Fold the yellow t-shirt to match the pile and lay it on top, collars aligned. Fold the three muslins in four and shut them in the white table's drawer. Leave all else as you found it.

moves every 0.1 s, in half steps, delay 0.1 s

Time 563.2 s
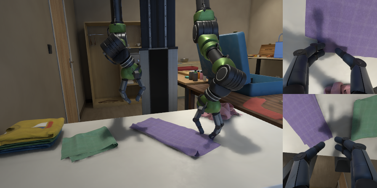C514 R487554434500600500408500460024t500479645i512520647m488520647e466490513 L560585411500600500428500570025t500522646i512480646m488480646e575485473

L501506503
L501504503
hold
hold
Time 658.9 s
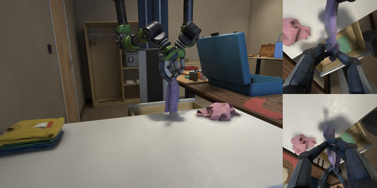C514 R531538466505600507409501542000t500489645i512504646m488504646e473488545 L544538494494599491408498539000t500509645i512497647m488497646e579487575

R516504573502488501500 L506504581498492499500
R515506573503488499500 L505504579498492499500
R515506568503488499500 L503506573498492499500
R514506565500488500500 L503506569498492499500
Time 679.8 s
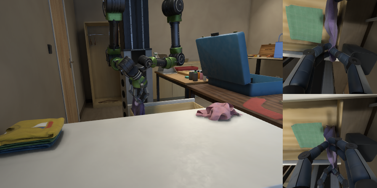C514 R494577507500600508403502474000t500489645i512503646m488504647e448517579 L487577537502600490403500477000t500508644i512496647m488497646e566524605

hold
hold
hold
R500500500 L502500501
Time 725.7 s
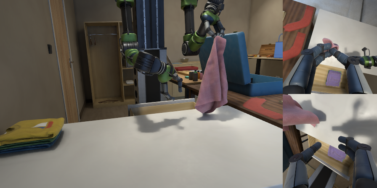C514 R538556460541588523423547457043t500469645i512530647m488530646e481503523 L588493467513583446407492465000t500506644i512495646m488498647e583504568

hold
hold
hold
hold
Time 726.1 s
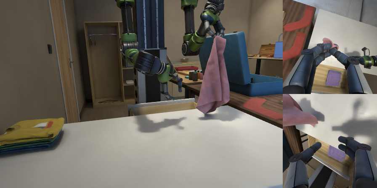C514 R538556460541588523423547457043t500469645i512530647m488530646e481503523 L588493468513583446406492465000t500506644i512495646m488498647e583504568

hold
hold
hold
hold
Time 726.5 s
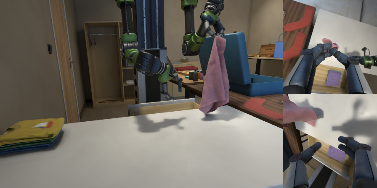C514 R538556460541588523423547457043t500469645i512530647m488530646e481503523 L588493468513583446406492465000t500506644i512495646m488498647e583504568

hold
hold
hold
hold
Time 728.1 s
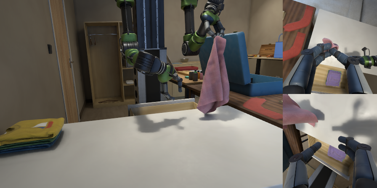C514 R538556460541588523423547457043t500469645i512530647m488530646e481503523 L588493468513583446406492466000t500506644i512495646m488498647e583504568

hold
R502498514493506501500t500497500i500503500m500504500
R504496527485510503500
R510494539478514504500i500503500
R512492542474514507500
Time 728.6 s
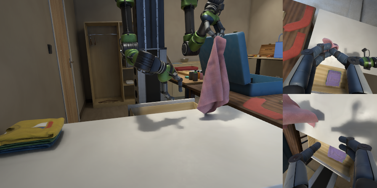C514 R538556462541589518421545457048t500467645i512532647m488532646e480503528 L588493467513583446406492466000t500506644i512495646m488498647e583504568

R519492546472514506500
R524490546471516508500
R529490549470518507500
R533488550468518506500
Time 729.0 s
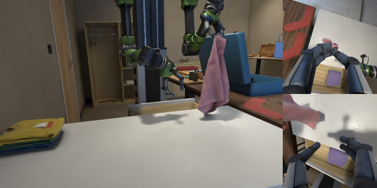C514 R541555469537593500416534458050t500466645i512533647m488533646e476505543 L588493468513583446406492466000t500506644i512495646m488498647e583504568

R536488552468518506500
R541486552466518505500
R548484556464518504500
R553482559463516501500
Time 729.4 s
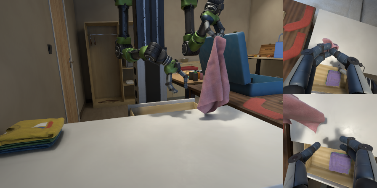C514 R548553477532592477410522463050t500466645i512533647m488533646e467503556 L588493468513583446406492465000t500506644i512495646m488498647e583504568

R563480561463516501500
R570478561464514500500
R579476556462514499500
R582478551465512498500
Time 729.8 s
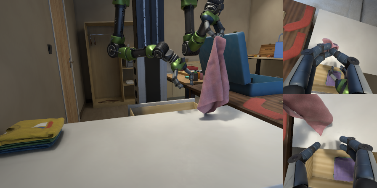C514 R558550487526585454406511469050t500466645i512533647m488533646e456501556 L588493468513583446406492465000t500506644i512495646m488498647e583504568

R582480542469510500500
R579482534475508501500
R574484527479506501500
R571486523483506503500
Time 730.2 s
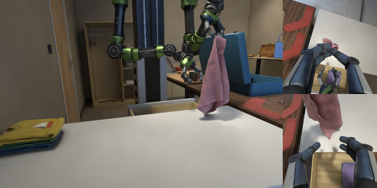C514 R572546494522574437404505473050t500466645i512533647m488533646e460503546 L588493467513583446406492465000t500506644i512495646m488498647e583504568

R568488521485504503500
R560490519487504503500
R538494513
R517496506497500501500
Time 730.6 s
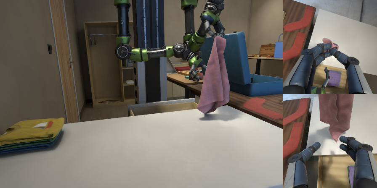C514 R585544498518568429403501476050t500466645i512533647m488533646e472504542 L588493468513583446406492465000t500506644i512495646m488498647e583504568

hold
hold
hold
hold
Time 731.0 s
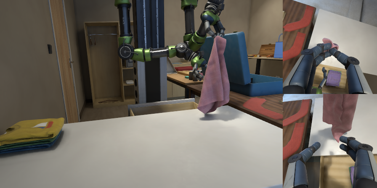C514 R587544499518567428403500476050t500466645i512533647m488533646e474505542 L588493468513583446406492466000t500506644i512495646m488498647e583504568

R499500502
R499502502
hold
hold
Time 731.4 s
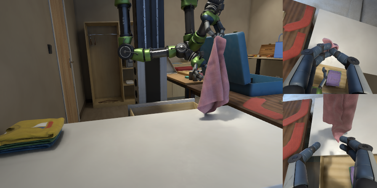C514 R587544499518567428403500476050t500466645i512533647m488533646e474505542 L588493468513583446406492465000t500506644i512495646m488498647e583504568

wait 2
R496500500t500501500i500499500
R487500495500492500500t500505500i500495500m500496500
R478500491498482499500
R470498485498476499500t500504500i500495500m500496500
R464498482498472499500t500501500i500499500m500499500
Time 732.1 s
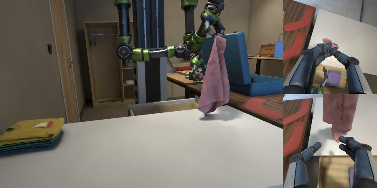C514 R586544498521567429404500472043t500470645i512530647m488531646e471504542 L588493468513583446406492466000t500506644i512495646m488498647e583504568

R464498477496468498500t500505499i500496499m500497500
R464498475496466498500t500501500i500499500
R464498473496466498500t500503500i500497500m500498500
R467498472496466498500t500499500i500501500
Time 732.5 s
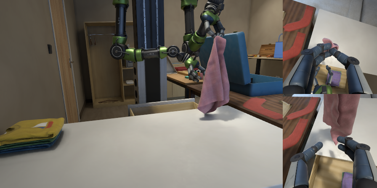C514 R580544494535566433411500454037t500473645i512526646m488528646e462503546 L588493468513583446406492466000t500506644i512495646m488498647e583504568

R470498471496464498500t500499500
R473496468496464498500i500501500
R476498468496464498500
R481498468497464496500
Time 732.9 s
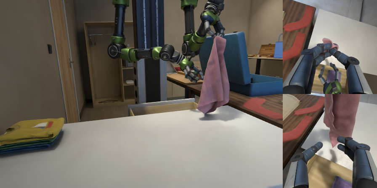C514 R574544488549565441423500436037t500472645i512527646m488527646e459502552 L588493468513583446406492466000t500506644i512495646m488498647e583504568

R483498467497466496500
R485496468497468496500
R487496469496470498500
R489496472496474498500
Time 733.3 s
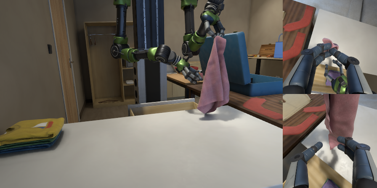C514 R571544482562563452439500421038t500472645i512527646m488527646e464503554 L588493468513583446406492465000t500506644i512495646m488498647e583504568

R494498481498484499500
hold
hold
hold
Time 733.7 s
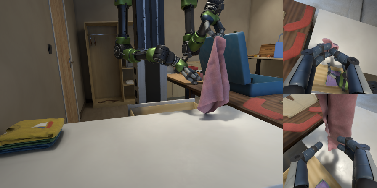C514 R570544478568561459448500414038t500472645i512527646m488527646e468504552 L588493468513583446406492465000t500506644i512495646m488498647e583504568

R499498502500500500500
hold
R505502498
R514510494
R523516489
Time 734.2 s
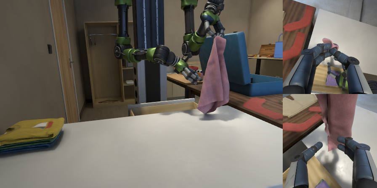C514 R571544478568561459448500414038t500472645i512527646m488527646e468504552 L588493468513583446406492465000t500506644i512495646m488498647e583504568

R530520486
R535522484
R538522483
R538524483
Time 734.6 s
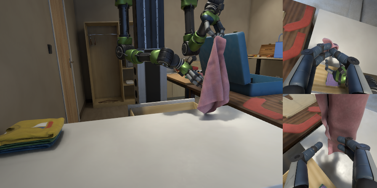C514 R577548475568561459448500414038t500472645i512527646m488527646e472504547 L588493468513583446406492465000t500506644i512495646m488498647e583504568

R536522482
R533520483
R530518486
R523514489
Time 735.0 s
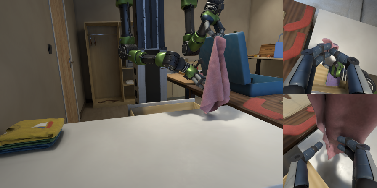C514 R583552472568561459448500414038t500472645i512527646m488527646e477505542 L588493468513583446406492465000t500506644i512495646m488498647e583504568

hold
hold
hold
R499498502
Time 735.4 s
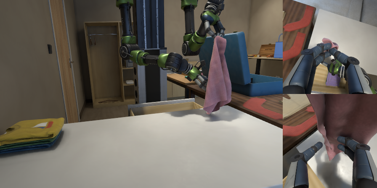C514 R586554471568561459448500414038t500472645i512527646m488527646e479504539 L588493468513583446406492465000t500506644i512495646m488498647e583504568

hold
hold
hold
hold
R499498502
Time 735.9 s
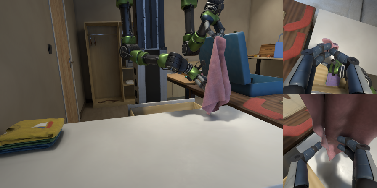C514 R586553471568561459448500414038t500472645i512527646m488527646e479504539 L588493468513583446406492465000t500506644i512495646m488498647e583504568

hold
hold
hold
hold
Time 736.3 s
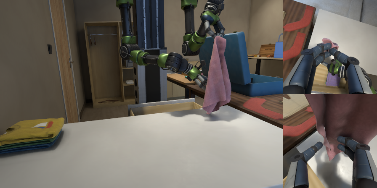C514 R586553471568561459448500414038t500472645i512527646m488527646e479504539 L588493468513583446406492465000t500506644i512495646m488498647e583504568

hold
hold
R502498501t500504500i500495500m500496500
R502500501
R503500499t500504500i500495500m500496500
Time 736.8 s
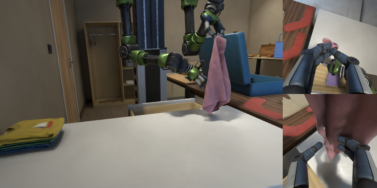C514 R586553471568561459448500414036t500473645i512526646m488527646e479504539 L588493468513583446406492465000t500506644i512495646m488498647e583504568

R503500499t500504500i500495500m500496500
R503500499t500504500i500495500m500496500
R503500499t500504500i500495500m500496500
Rt500504500i500495500m500496500
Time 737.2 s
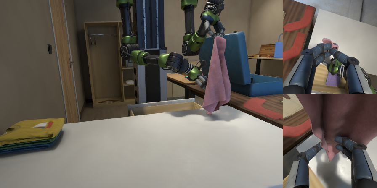C514 R586554470568561459448500414025t500478645i512520646m488521646e480504539 L588493468513583446406492465000t500506644i512495646m488498647e583504568

Rt500504500i500495500m500496500
Rt500504500i500495500m500496500
Rt500504500i500495500m500496500
Rt500504500i500495500m500496500
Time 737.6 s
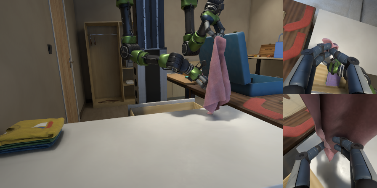C514 R587554470568561459448500414015t500483645i512514647m488517646e480504538 L588493468513583446406492465000t500506644i512495646m488498647e583504568

Rt500504500i500495500m500496500
Rt500504500i500495500m500496500
Rt500504500i500495500m500496500
Rt500504500i500495500m500496500
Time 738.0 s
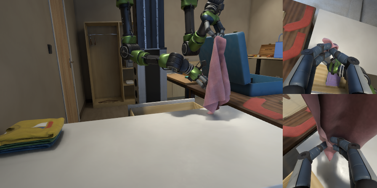C514 R587554470568561459448500414005t500488645i512508647m488512646e480504538 L588493468513583446406492465000t500506644i512495646m488498647e583504568

Rt500504500i500495500m500496500
Rt500504500i500495500m500496500
Rt500505500m500496500
Rt500505500m500495500
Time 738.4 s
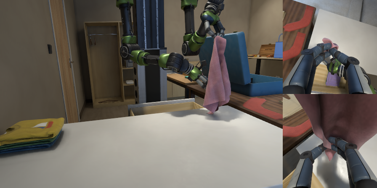C514 R587554470568561459448500414000t500491646i512504648m488508646e480504538 L588493468513583446406492465000t500506644i512495646m488498647e583504568

Rt500506499m500495500
Rt500502499i500495498m500495500
Rt500507497i500492497m500496498
Rt500517492i500485493m500489495
Rt500525486i500479489m500483491
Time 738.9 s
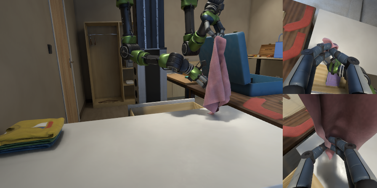C514 R587554470568561459448500414000t500492647i512504648m488505647e480504538 L588493468513583446406492465000t500506644i512495646m488498647e583504568

Rt500527483i500477487m500481489
Rt500526484
R488494505
R476488508m500482490
R468484510
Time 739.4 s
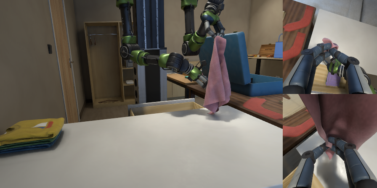C514 R586553470568561459448500414000t500495646i512503648m488504646e480504539 L588493468513583446406492465000t500506644i512495646m488498647e583504568

R465484511
R465484511
R464484509
R466482510
